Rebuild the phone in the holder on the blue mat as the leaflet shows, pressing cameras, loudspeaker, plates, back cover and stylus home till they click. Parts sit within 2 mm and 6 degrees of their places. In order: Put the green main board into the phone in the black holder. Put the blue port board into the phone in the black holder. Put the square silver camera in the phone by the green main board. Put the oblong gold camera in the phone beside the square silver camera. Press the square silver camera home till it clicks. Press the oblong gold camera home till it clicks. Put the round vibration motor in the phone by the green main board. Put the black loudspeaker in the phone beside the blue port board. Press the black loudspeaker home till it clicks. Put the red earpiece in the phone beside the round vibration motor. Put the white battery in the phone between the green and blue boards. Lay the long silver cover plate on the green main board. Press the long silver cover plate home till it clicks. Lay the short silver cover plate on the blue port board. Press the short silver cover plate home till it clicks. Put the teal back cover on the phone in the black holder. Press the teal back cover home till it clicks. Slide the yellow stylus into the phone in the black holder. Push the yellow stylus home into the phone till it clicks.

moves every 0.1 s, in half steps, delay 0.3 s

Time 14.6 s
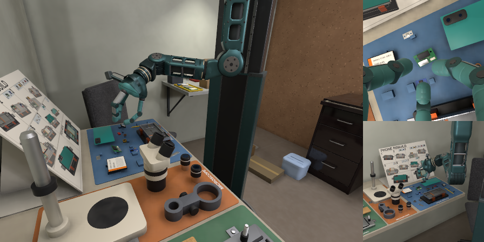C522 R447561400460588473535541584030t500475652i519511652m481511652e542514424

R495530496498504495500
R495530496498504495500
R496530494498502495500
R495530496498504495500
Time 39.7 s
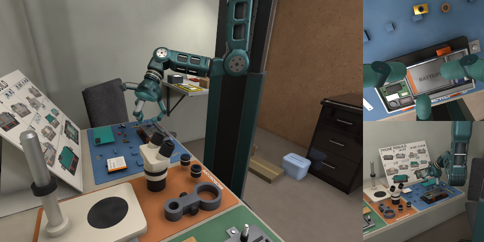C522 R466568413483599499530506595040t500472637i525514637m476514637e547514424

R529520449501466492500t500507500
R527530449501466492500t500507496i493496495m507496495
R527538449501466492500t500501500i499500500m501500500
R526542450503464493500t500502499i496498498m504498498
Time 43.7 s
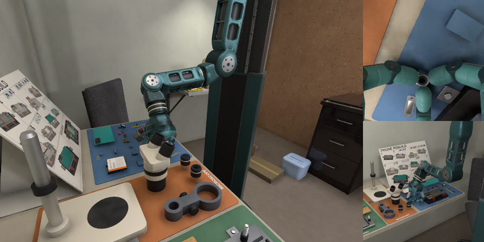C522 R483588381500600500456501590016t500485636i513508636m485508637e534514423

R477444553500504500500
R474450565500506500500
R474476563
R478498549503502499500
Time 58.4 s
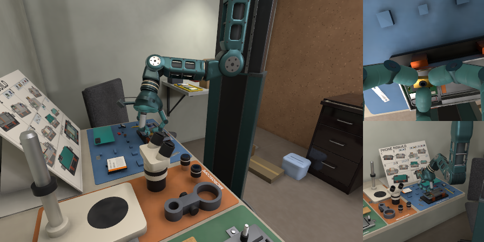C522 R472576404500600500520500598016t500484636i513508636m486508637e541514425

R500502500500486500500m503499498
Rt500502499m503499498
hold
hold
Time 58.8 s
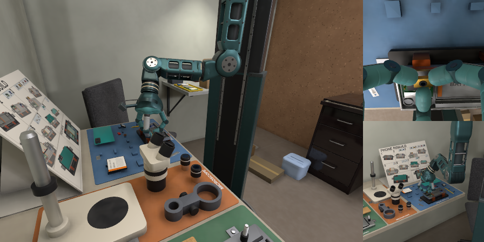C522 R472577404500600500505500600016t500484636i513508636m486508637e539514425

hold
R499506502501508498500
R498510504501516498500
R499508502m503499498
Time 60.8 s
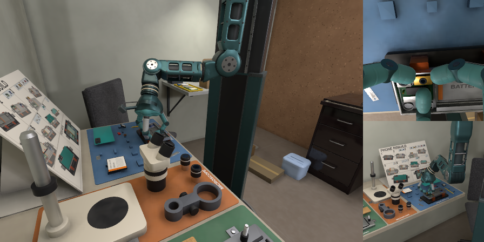C522 R472579404500600500511500599022t500481637i516509637m483510637e539514425

R500498500
R500494500
R500486500m500500499
R500480500
R502482501
hold
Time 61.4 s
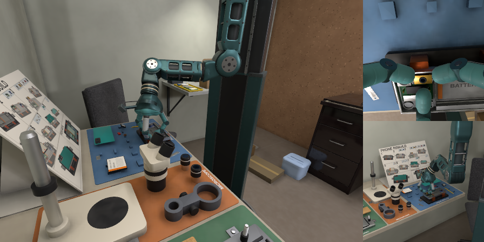C522 R472578404500600500511500599024t500480637i517510637m483510637e539514425

R500498500
hold
hold
hold
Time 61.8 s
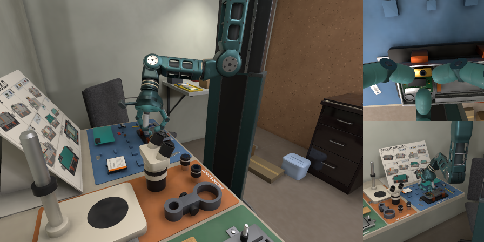C522 R472575404500600500511500599024t500480637i517510637m483510636e539514425

R496490494498498505500t500497500i502501500m498501500
R493482486495498511500t500492500i507504500m493504500
R492480483494496515500t500487501i512507501m488507502
R492482483494496515500t500486507i515509509m485509510
R490484483493496512500t500483515i515509515m484509516
R490488483493496512500t500482514i516509513m484509513
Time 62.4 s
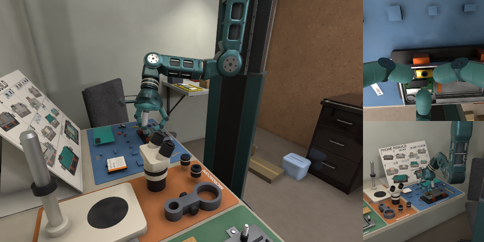C522 R471573403497600498510502599028t500477637i519511637m481511636e540514425

R490492483494496513500t500487508
R490494483494496513500
R490498483494496515500
R492500483494496515500
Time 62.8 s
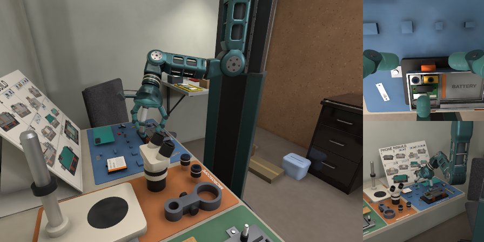C522 R468570398486599493506508599076t500454652i540523651m460523652e544514425

R493500486493498510500
R494500489495498507500
hold
hold
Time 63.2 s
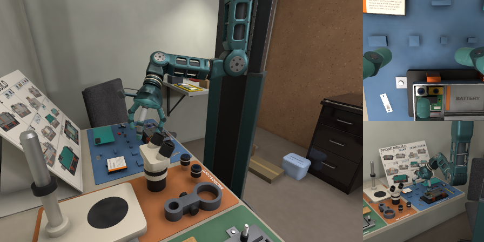C522 R466569395477597488502512599083t500450652i543525652m457525652e545514425

hold
R502506501
R502512501501500503500
R500512500
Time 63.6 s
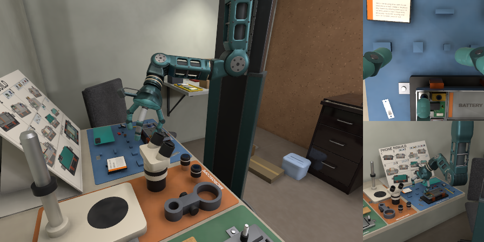C522 R465569393475596486501515599084t500450652i543525652m457525652e546514425

R500510500500500500500
R500508500
R500508500
R502510501
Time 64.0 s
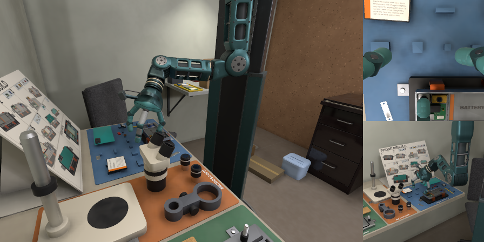C522 R465571393474595486501514599084t500450652i543525652m457525652e546514425

R500510500m498501501
R500512500
R500514500
Rm496502502
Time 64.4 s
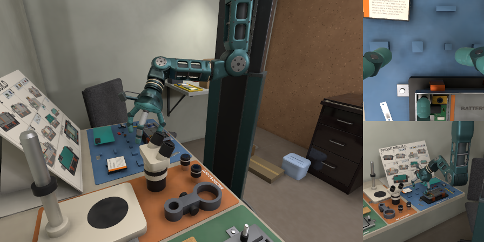C522 R466572394474596486501514599082t500450652i543525652m458524652e546514425

Rm495503502
hold
Rm493504503
R496508500m492504503
R493494506m492505503
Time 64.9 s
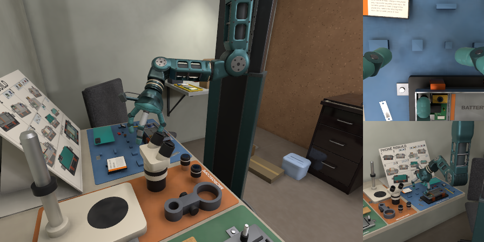C522 R466572394475596487501514599081t500450652i543525652m460523651e546514425

R491480511m491505502
R492482514m493504501
R491490516m501499499
R490496517m504498499
R490498517m505497499
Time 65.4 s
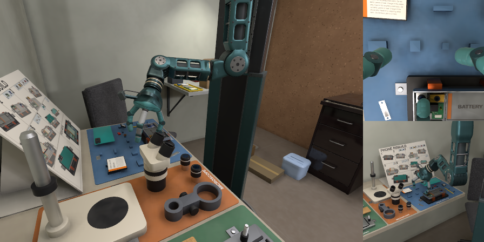C522 R465570395475596487501514599086t500450652i543525652m453527654e546514425

R493500510
hold
hold
hold
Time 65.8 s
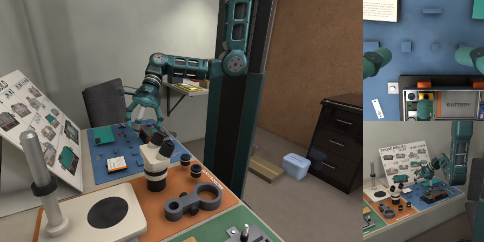C522 R463569398474596486501515599085t500450652i543525652m455526653e544514425

R500506500
R499510497
R499510497
R500510500
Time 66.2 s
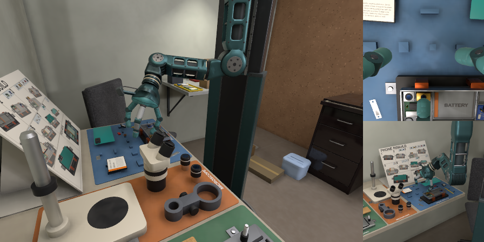C522 R463569399474596486501515599084t500450652i543525652m456525653e544514425

R500508500
R502508501
R502510501
R500512500
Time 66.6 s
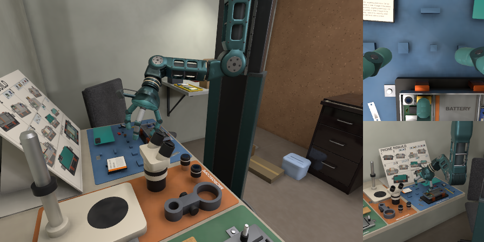C522 R462571399474596486501515599084t500450652i543525652m457525652e543514425

R498514499
R498514499500500500500m497502501
Rm496502501
R498512499m495503502
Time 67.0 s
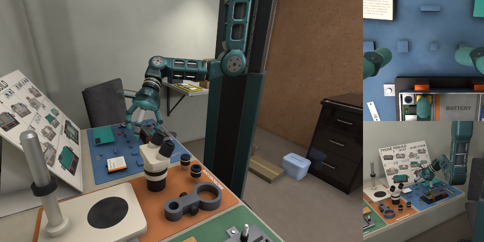C522 R463572399474596486501514599082t500450652i543525652m459524652e543514425

hold
hold
R493498506500496500500t500505500i495497500m508496493
R487488510501492498500t500511494i490494493m513492486
R481486513503490499500t500512491i490494491m514492486
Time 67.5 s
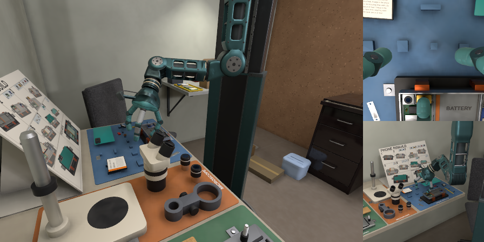C522 R463572399475596487501514599082t500450652i543525652m459524651e543514425

R481490518503488497500t500511488i490494487m511494491
R480496520504486495500t500512489i490494490m509495497
R480498520505486493500i490494493m508495499
R480500520507486494500t500506497i491495497m511494500
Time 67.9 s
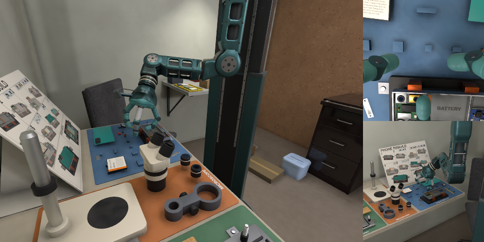C522 R460570401478597487496512599056t500462645i533519645m472516638e539514425

R479502519507486494500t500504499i492495499m505497500
R479504519505486493500t500504500i490494500m505497500
R480504520505486493500t500504500i495497500m504498500
R481508518507486494500t500504500i495497500
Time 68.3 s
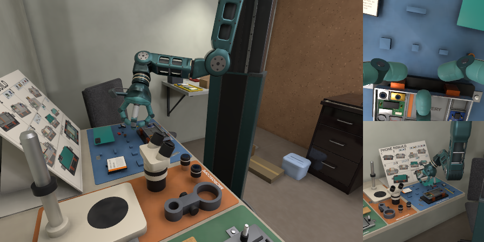C522 R456570405483598489486509599033t500472637i522513637m482510637e530514425

R481510518507486494500t500506500
R481514518504486495500
R481516518504488495500t500505500
R481520518507488494500t500505500
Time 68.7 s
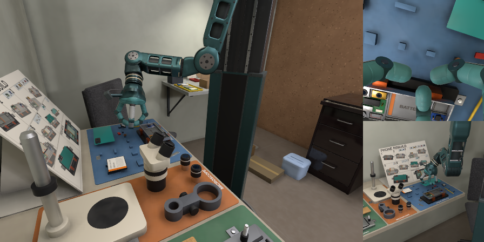C522 R452572409488599492476505597021t500477637i515508637m487508637e521512426

R481522518507486494500t500503498i495497497m504498497
R482526516505486493500t500502500i499500500m500500499
R481526518505486493500t500501500
R481528518507486494500i502501501m498501501
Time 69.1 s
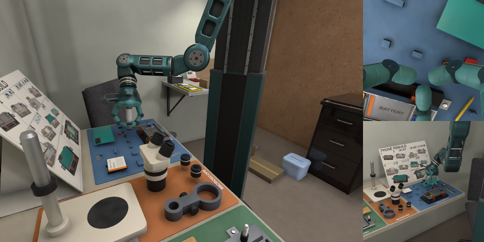C522 R448576413493600495467503594015t500483637i513508637m487507637e513510427

R482526516506486496500
R485522513504490495500
R489516510503492497500
hold
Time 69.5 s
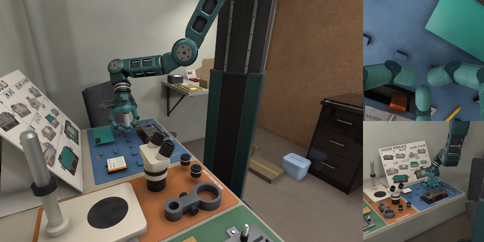C522 R444581417498600498457501590013t500485637i512507637m488507636e502506428

R499502502
hold
hold
R500504500
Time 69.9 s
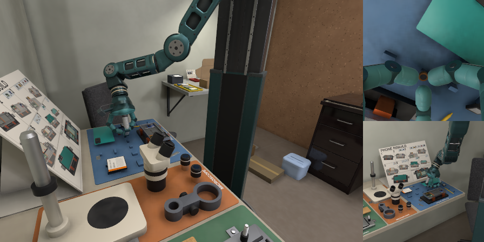C522 R442584419500600500452500588013t500485637i513507637m487507636e495502429

R502510501
R502510501
R502506501
R500504500
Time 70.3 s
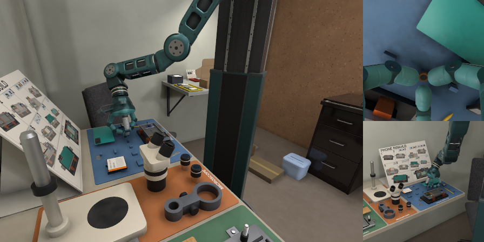C522 R443585419500600500453500588013t500485637i513507637m487507636e495502429

hold
R500502500
hold
hold
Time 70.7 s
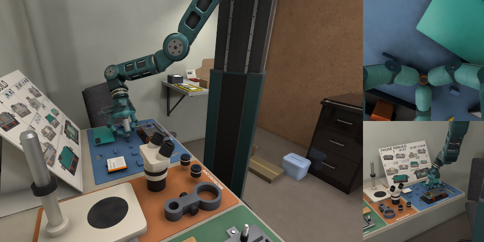C522 R443586419500600500453500588013t500485637i513507637m487507636e495502429

hold
Rt500505500i495497500m504498500
hold
Rt500505500m504498500
Rt500500499i499499499m501499499
Rt500502497i496498496m504498496
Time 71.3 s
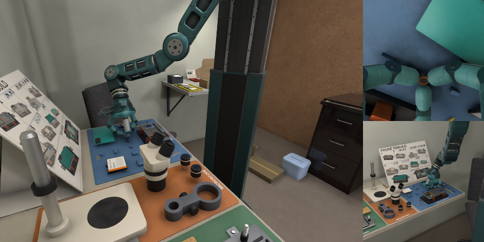C522 R443587419500600500453500588012t500486637i512507637m488507636e494502429

hold
Rt500502499m503498498
Ri497498498
R501498498
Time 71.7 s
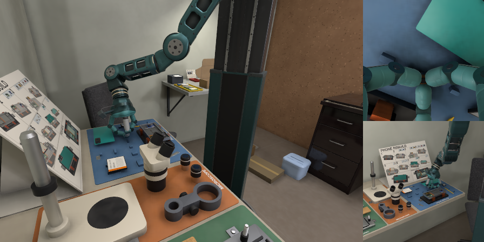C522 R443586419500600500453500588007t500488636i510506637m490506636e494502429

R501492498
R505482498500502500500
R511472496500504500500
R528464491500508500500
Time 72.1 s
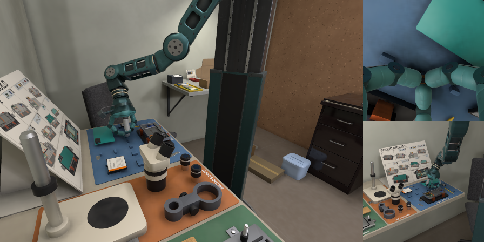C522 R443586419500600500453500588007t500488636i510506636m490506636e495502429

R549458482500512500500
R567464477500514500500
R578478473500516500500
R583492471498518499500
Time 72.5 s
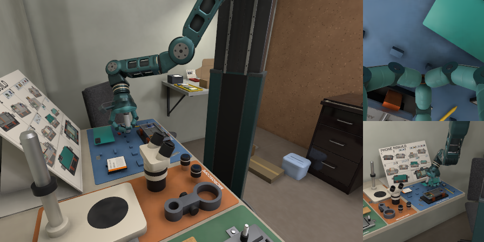C522 R446581418500600500456500590007t500488636i510506636m490506636e501505428

R585498472499520497500
R582500473501520498500
R582502473500518500500
R578502473500516500500
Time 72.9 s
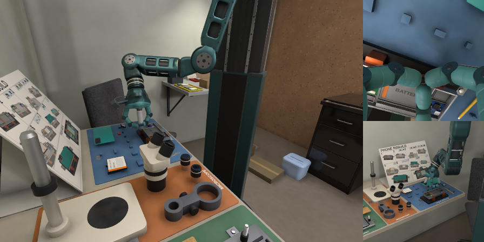C522 R461575413500600500466500594007t500488636i510506636m490506636e521512426

R567504477500514500500
R549506482500512500500
R531510490500508500500
R516508494
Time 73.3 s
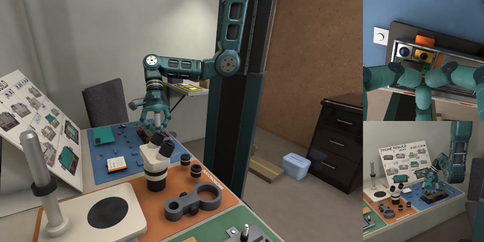C522 R479576407500600500479500598007t500488636i510506636m490506636e541514425

R505504498498502499500
hold
hold
R500504500
